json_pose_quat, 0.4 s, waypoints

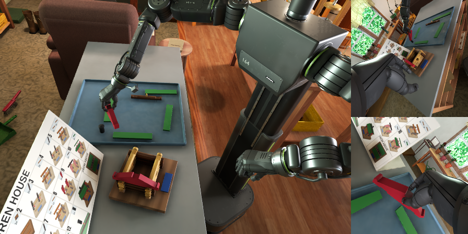R 574 -318 138, 0 0 -100, 100 -5 0, 7, tips 13 26 105, 13 54 105, 6 38 53, -8 34 48, -18 34 43. L 408 256 326, 4 1 -100, -42 91 -1, 17, tips 12 -18 104, 12 -60 105, 6 -36 62, -8 -34 55, -18 -33 50. Base. Camera 793 385 861, -44 -53 -72, -83 55 11
{"right": {"position": [0.574, -0.318, 0.138], "rotation": [0.003, 0.725, 0.689, 0.000], "gripper": 0.007, "thumb": [0.013, 0.026, 0.105], "index": [0.013, 0.054, 0.105], "middle": [0.006, 0.038, 0.053], "ring": [-0.008, 0.034, 0.048], "little": [-0.018, 0.034, 0.043]}, "left": {"position": [0.408, 0.256, 0.326], "rotation": [0.019, -0.213, 0.977, 0.001], "gripper": 0.017, "thumb": [0.012, -0.018, 0.104], "index": [0.012, -0.060, 0.105], "middle": [0.006, -0.036, 0.062], "ring": [-0.008, -0.034, 0.055], "little": [-0.018, -0.033, 0.050]}, "base": [0.000, 0.000, 0.000]}

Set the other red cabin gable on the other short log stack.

{"right": {"position": [0.558, -0.216, 0.153], "rotation": [0.001, 0.591, 0.806, 0.001], "gripper": 0.000, "thumb": [0.014, 0.036, 0.102], "index": [0.014, 0.045, 0.102], "ring": [-0.009, 0.035, 0.047], "little": [-0.018, 0.035, 0.042]}, "left": {"index": [0.012, -0.061, 0.105], "ring": [-0.009, -0.034, 0.055]}}
